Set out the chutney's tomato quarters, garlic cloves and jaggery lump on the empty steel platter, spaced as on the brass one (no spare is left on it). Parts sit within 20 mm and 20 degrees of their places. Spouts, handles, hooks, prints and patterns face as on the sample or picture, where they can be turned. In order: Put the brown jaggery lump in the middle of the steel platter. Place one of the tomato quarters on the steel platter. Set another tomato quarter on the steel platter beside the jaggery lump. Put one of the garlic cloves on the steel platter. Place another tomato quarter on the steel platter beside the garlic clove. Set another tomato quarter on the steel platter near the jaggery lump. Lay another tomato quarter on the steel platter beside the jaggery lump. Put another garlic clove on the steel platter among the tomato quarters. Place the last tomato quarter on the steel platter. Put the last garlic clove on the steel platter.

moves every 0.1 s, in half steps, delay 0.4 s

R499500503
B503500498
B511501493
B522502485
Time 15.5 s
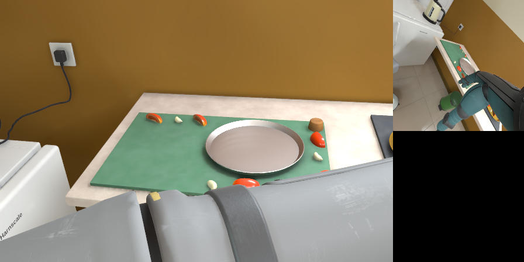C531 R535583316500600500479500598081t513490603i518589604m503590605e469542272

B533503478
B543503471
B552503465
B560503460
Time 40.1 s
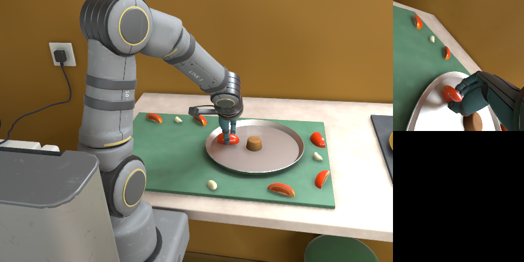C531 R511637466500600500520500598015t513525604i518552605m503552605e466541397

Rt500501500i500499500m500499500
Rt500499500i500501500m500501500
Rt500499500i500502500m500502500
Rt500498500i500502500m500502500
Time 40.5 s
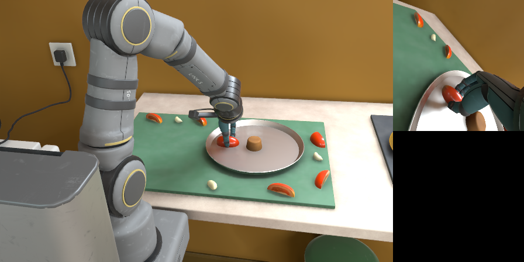C531 R511639466500600500520500598015t513525604i518552605m503552605e467541398

R500498500t500497500i500503500m500503500
R500486500t500494500i500507500m500507500
R501472498t500489500i500512500m500512500
R508458491t500490500i500512500m500512500
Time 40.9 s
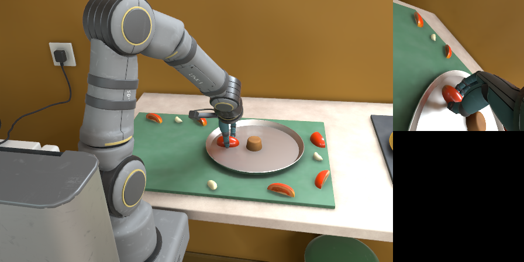C531 R511639466500600500520500598018t513523604i518553606m503553606e467541398

R515450476500502500500
R532452448500510500500t500497500
R547462421500516500500
R558476402499522502500
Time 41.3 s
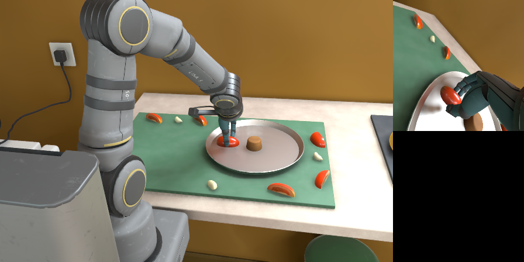C531 R511636466500600500520500598034t513516604i518562606m503562606e466540397

R562488395499524502500
R564496392499526502500
R566500390500526500500
R562502395500524500500
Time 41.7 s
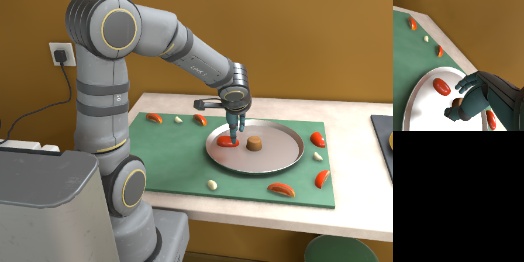C531 R517628456501600501526499597045t513511604i518568606m503568606e463539389

R557506404498522499500
R549508418498518499500
R542508433497514500500
R530506450
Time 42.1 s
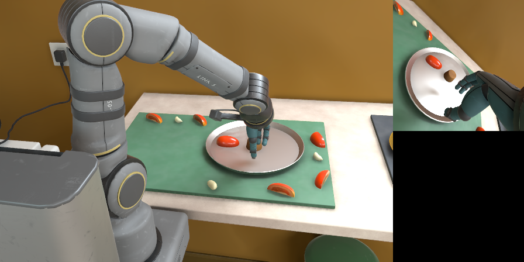C531 R528627437500600501540499591045t513511604i518568606m503568606e462538383

R522504466
R511502481
hold
hold
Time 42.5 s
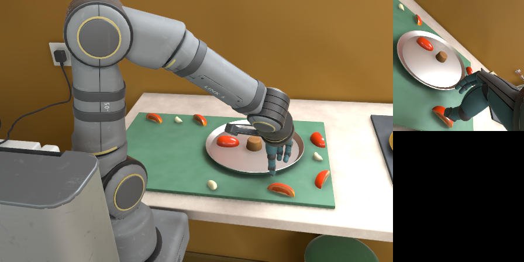C531 R537629422500600500550500587045t513511604i518568606m503568606e463538382

hold
R500518503t500504501i499497500m500497500
R500536503500498500500t500506501i499495500m500494500
R500550503t500506500i500495500
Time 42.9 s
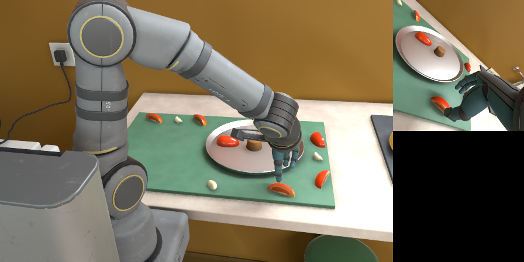C531 R539629419500600500550500586045t513511604i518568606m503568606e464538383

R502550501t500505500i500494500m500494500
R502542501500498500500t500506500i500494500m500494500
R500532500t500505500i500494500m500494500
Rt500505500i500494500m500494500
R499508502t500506500i500493500m500494500
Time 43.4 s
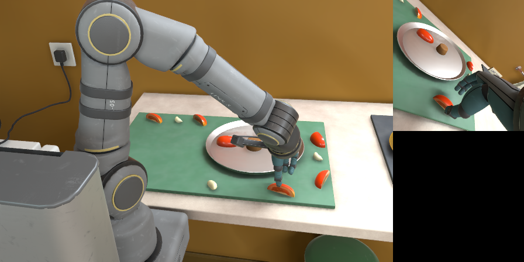C531 R539634419500600500550500587036t513515605i518564606m503563606e467539386

Ri500493500m500494500
Rt500506499i500493499m500494499
Rt500501499i500491499m500499499
Rt500505499i500495499m500498499
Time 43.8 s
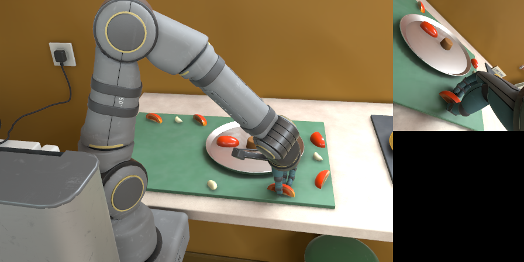C531 R539640419500600500549500587023t513521605i518557606m503556606e471540390

Rt500509498i500495498m500497499
hold
hold
R500486500t501508498
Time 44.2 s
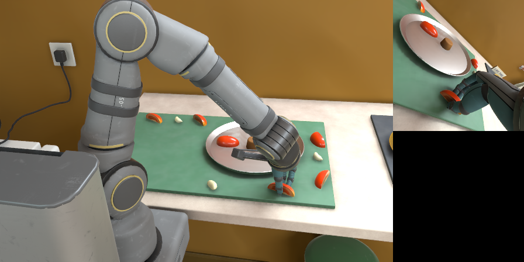C531 R539640419500600500549500587017t513523605i518553606m503552606e471540390

R500468503500502500500
R500446516500508500500
R495438530500518500500
R491446547500534500500
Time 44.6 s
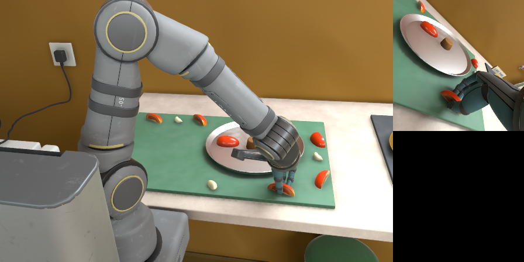C531 R539640419500600500549500587015t512524605i518552606m503552606e471540390

R489460559500550500500
R489478562500556500500
R493488557500552500500
R492496552501546498500
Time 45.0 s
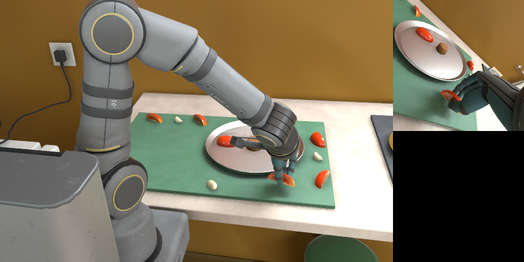C531 R538633421500600500553500585014t513525605i518552605m503552606e466539385

R491502547501542498500
R489508549501542498500
R491514550502542501500
R494520550500540500500
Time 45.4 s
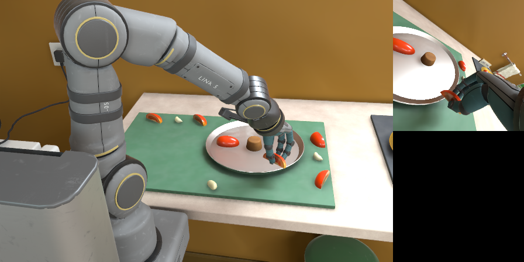C531 R536628431500600499576501566014t513525605i518552605m503552606e460538381

R496534541501530498500
R497548531
R498548517
R500538506500502500500
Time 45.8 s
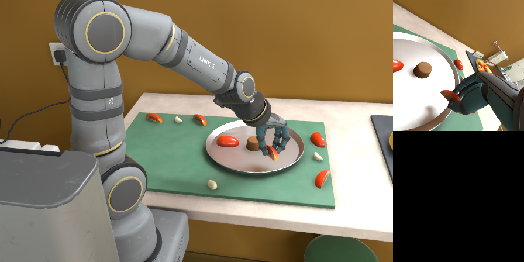C531 R534629439500600500589500545014t513525605i518552605m503552606e461538385

R502522501
hold
hold
hold
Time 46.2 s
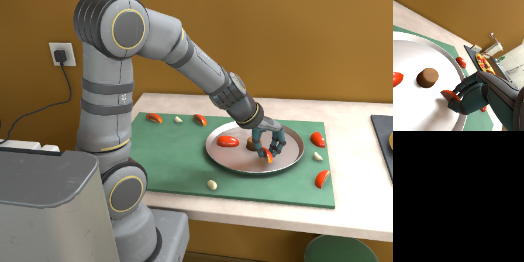C531 R534636445500600500594500533014t513525605i518552605m503552606e466539392

R500502500t501505499i500497499
Rt500501500i500499500m500499500
Rt500499500i500501500m500501500
Rt500499500i500502500m500502500
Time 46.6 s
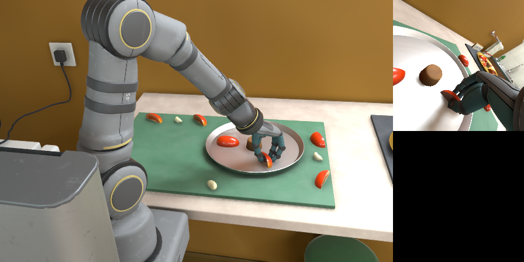C531 R534639445500600500595500532014t513525605i518552605m503552606e468540393

Rt500498500i500502500m500503500
R502498501t500498500i500503500m500503500
R502486501t500494500i500506500m500507500
R504472501i500507500m500507500
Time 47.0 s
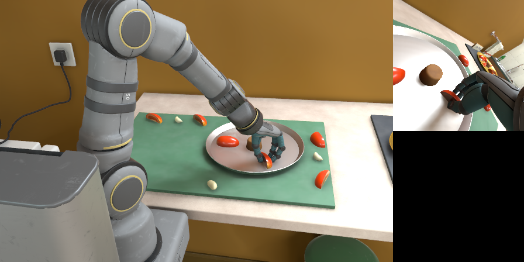C531 R534639445500600500595500532016t513524605i518552606m503552606e468540393

R514456502500502500500t500497500i500505500
R530448502
R560452507500504500500
R591464508500508500500
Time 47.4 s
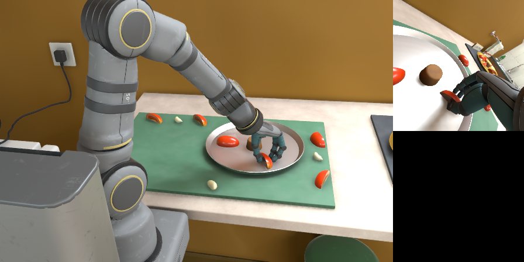C531 R534638445500600500595500532022t513521605i518556605m503556606e468540393

R611480512500512500500
R613494510500512500500
R600502510500510500500
R583506508
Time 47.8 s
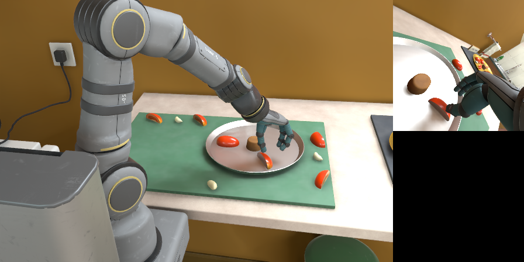C531 R538630446501600500595500531031t513518605i518561606m503561606e466539391

R561506505501504498500
R541504504
R523502501
hold
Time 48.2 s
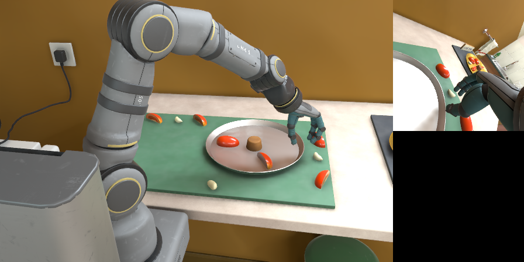C531 R557628448500600500597500525031t513518605i518561606m503561606e477543397

hold
hold
hold
hold
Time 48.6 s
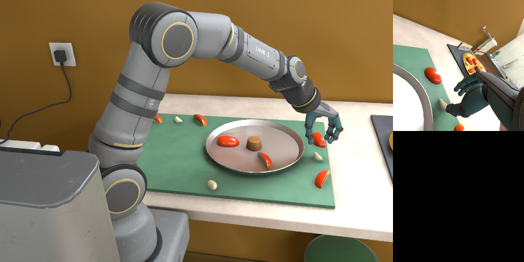C531 R566629448500600500597500523031t513518605i518561606m503561606e483547400

R499518502500496500500t500503500i500497500m500497500
R496536502500492500500
R496552502500490500500
R496550502500492500500
R499542502
R500530500
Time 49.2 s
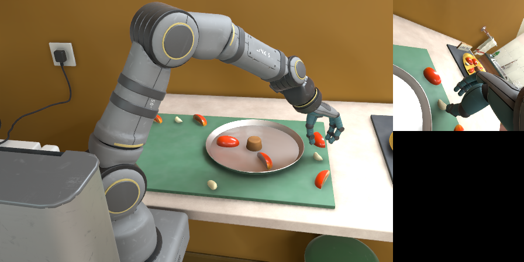C531 R566629448500600500597500523030t513518605i518560606m503561606e484547400

R500518500
hold
hold
hold
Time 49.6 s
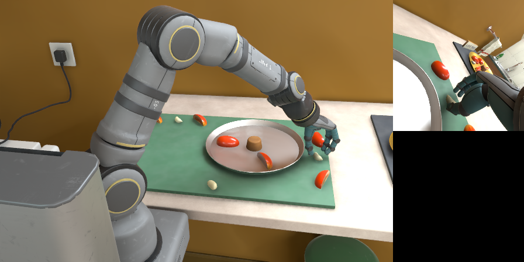C531 R565638449500600500596500528025t513521605i518558606m503559606e486549402

Rt500504500i500497500m500496500
Rt500506500i500494500m500494500
Rm500494500
Rt500508499i500494499m500494499
Rt500509499i500494500m500494499
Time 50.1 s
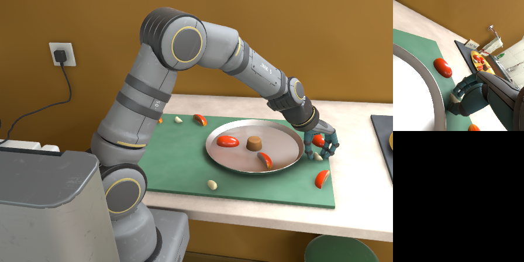C531 R565640448500600500596500528025t512521605i518558605m503558606e487549403

Rm500494500
Rt501504499i499500500m501500500
Rt501507498i499498499m501499499
Rt501508497i499497498
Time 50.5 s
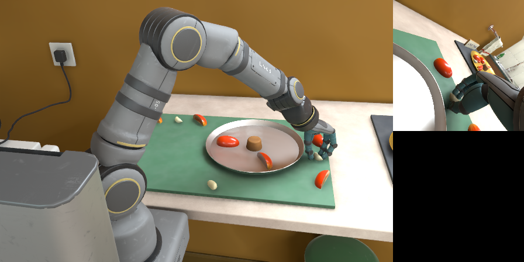C531 R565640448500600500596500528016t512524605i518552605m503552606e487549403

Rt500509498i500495499m500497499
Rt500508498
Ri500495499m500496499
hold
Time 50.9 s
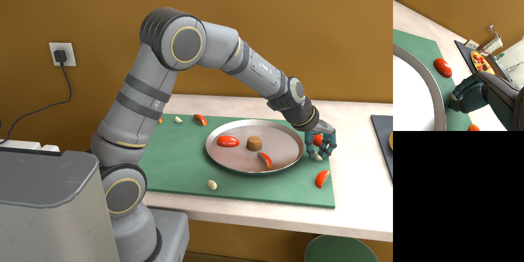C531 R565640448500600500596500528012t513526605i518550606m504550606e487549403

hold
R500488500
R499474502
R495454506500506500500
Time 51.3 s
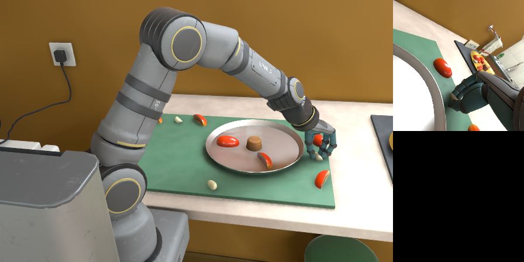C531 R565640449500600500596500528010t512527605i518550606m503550606e487549403

R490444515500516500500
R485448521499534502500e475492510
R479462527499552502500e478500526
R479476527500564500500
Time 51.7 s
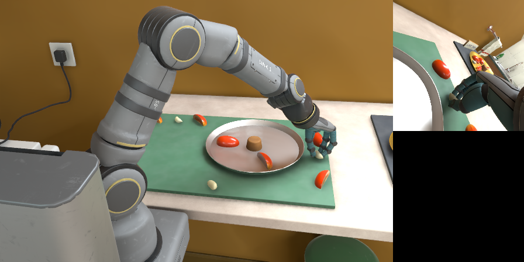C531 R565637449500600500596500528009t512528605i518549606m504549606e486549402

R479484527498568499500
R479490527498568499500
R479492527500568500500
R478496529500568500500
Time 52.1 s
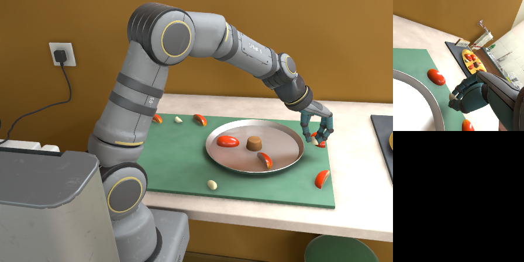C531 R562629452499600500600500506009t512528605i518549606m504549606e482547403

R479498527500570500500
R478502529500568500500
R479504527500568500500
R478506526500568500500
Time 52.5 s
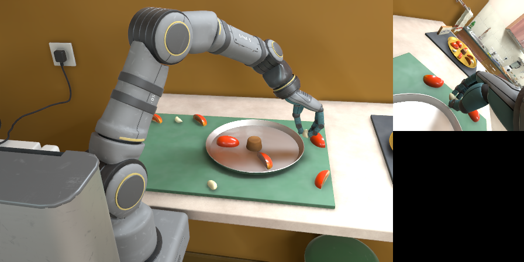C531 R559627457500600500594500465009t512528605i518549606m504549606e481550411

R478508526499568502500
R474516530499566502500
R474524533499562502500
R478538526500544500500
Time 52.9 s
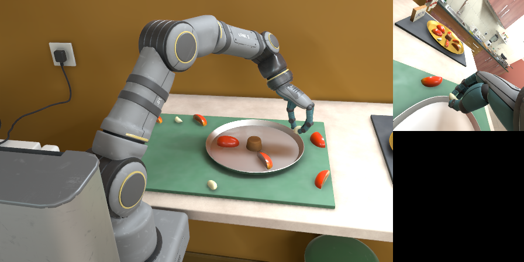C531 R555628462500600501571500430009t512528605i518549606m504549606e483558421

R484546518500524500500
R492546509
R496536505500502500500
R500520500
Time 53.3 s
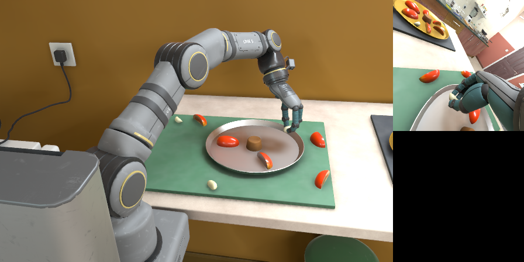C531 R550631467500600500539500408009t512528605i518549606m504549606e487571429

R501508498
hold
hold
hold
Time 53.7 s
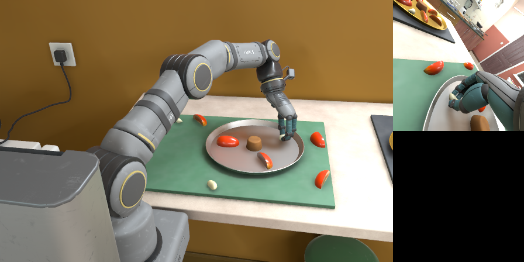C531 R549638469500600500532500405009t512528605i518549606m504549606e489578433

R500502500t500503499i500498499m500499499
R500504500t501500500i500501500m500500501
Rt500499500m500501500
Rt500499500i500502500m500502500
Rt500498500i500503500m500503500
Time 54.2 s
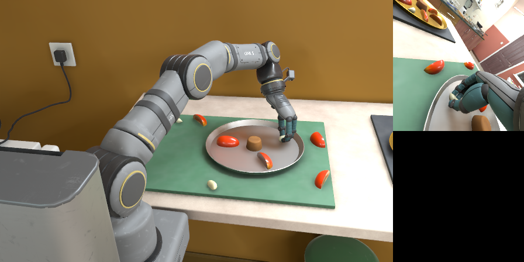C531 R549639469500600500532500405009t512527605i518549606m504549605e489579433

R500498500t500498500i500503500m500504500
R500486500t500492499i500509500m500509500
R501470498t500487499i500513500m500513500
R506454487500498500500t500487500i500514500m500513500
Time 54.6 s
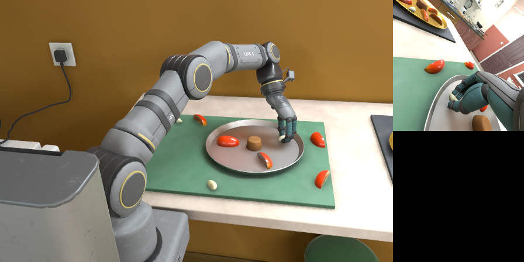C531 R549639469500600500532500405013t512525605i518551605m504550605e489579433

R511448469500494500500t500492500m500509500
R519454448500480500500
R523464430500468500500e479408445
R525476419500458500500
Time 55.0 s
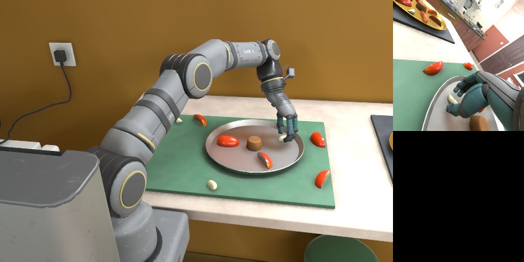C531 R549636468500600500533500405033t512516604i518561606m503561606e489578432

R525486416500456500500
R525494416500454500500
R525498416500454500500
R525500416500454500500
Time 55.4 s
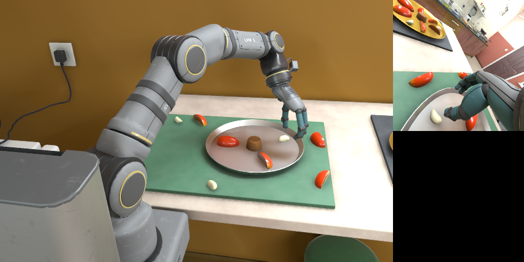C531 R552629459500600500544500410044t512511605i518568606m503568606e486567427

R525504416498456499500
R526506422498460499500
R523506427500466500500
R517506443500478500500
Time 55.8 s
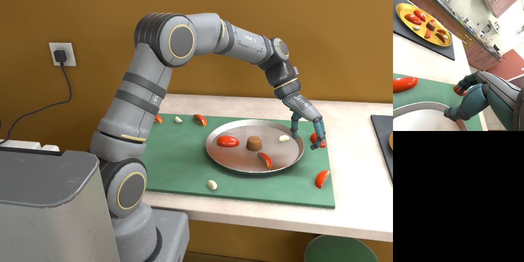C531 R557627444500600500568500426045t512511605i518568606m503568606e482553415

R513504458
R507502480
R505500491500500500500
hold
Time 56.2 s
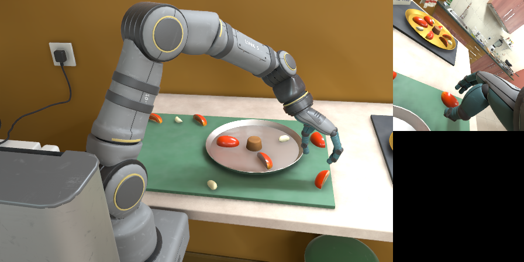C531 R561628431500600500583500445045t512511605i518568606m503568606e479547406

hold
hold
R500518503t500506500i500495500m500494500
R500536503500498500500
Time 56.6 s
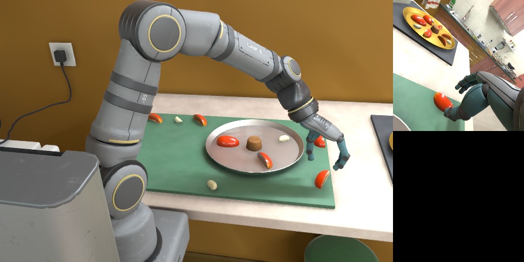C531 R562629426500600500585500447045t512511605i518568606m503568606e478546403

R500548503t500506500i500495500m500494500
R502548501500498500500t500505500i500494500m500494500
R500540500500498500500t500504500i500494500m500494500
R500530500t500504500i500494500m500494500
R500516500t500505500i500494500m500494500
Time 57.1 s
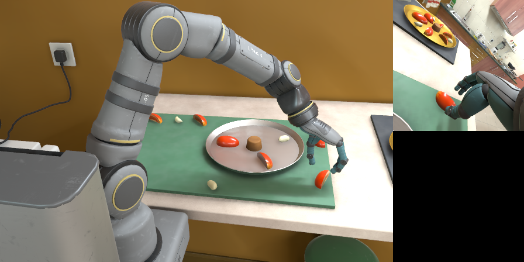C531 R562633427500600500585500447036t512515605i518564606m503563606e479546404

Rt500505500i500494500m500494500
Rt500505500i500494500m500494500
Rt500505500i500494500m500494500
Rt500502499i500498499m500498499
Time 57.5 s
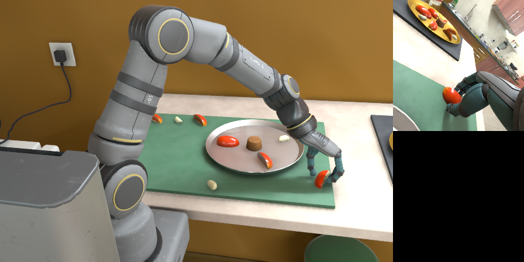C531 R562639427500600500585500448024t513520605i518557606m504556606e481548407

Rt500506498i500497498m500498498
Rt501508498
Ri500496499m500498499
hold
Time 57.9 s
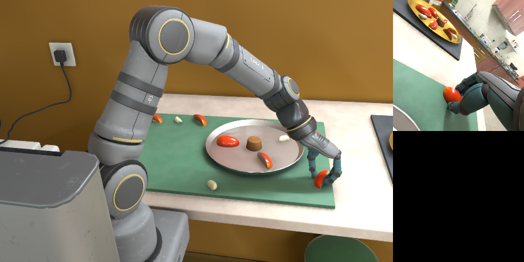C531 R562640427500600500585500448016t513523605i518552606m503551606e482549407

R500498500
R500488500
R500474503
R496456510
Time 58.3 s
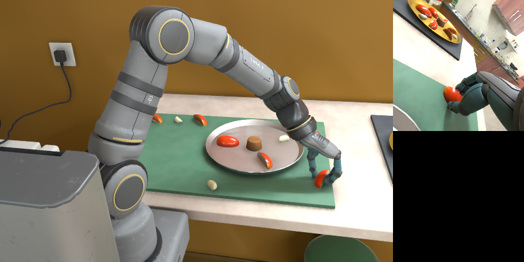C531 R562640427500600500585500448015t513524605i518552605m503551605e482549407

R490446523500502500500
R477446551500504500500
R465456578500508500500
R455470598499510502500
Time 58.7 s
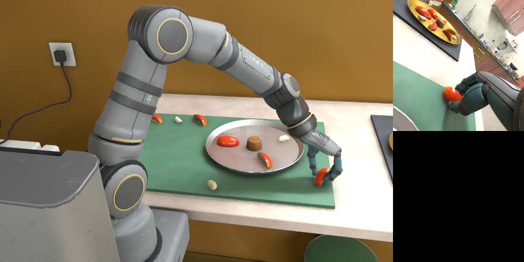C531 R562637427500600500585500448015t513524605i518551605m503551605e481548406

R450484607499512502500
R449492611500514500500e503526545
R447500613500514500500
R450504610500514500500
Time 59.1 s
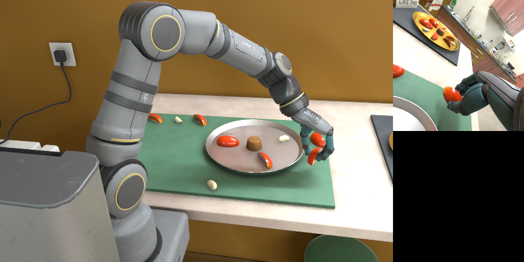C531 R558629436500600500584500446015t513524605i518551605m503551605e478547406

R451510608500512500500
R456518597500510500500
R462528581500508500500
R474540554
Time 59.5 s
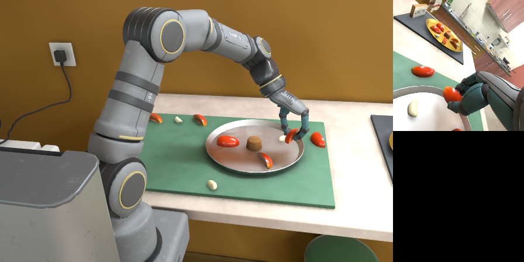C531 R549627455500600500579500439015t513524605i518551605m503551605e478551414

R487546531
R495542512
R499534504
R500520500
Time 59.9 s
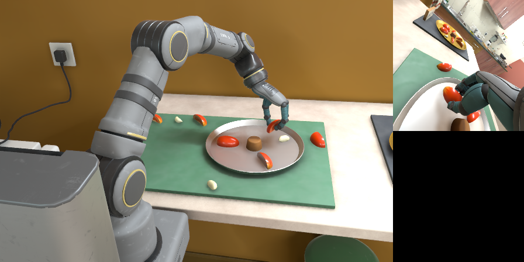C531 R541631472500600499575499434015t513524605i518551605m503551605e478559424

hold
hold
hold
hold
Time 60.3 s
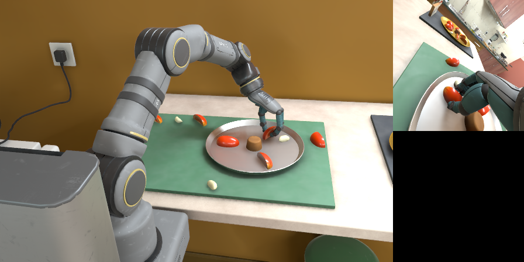C531 R540638475500600499575500434015t513524605i518551605m503551605e479563428

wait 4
Rt500503500i500498500m500499500
R500500500t500499500i500499500m500499500
Ri500501500m500501500
Rt500499500i500502500m500502500
Rt500498500i500503500m500503500
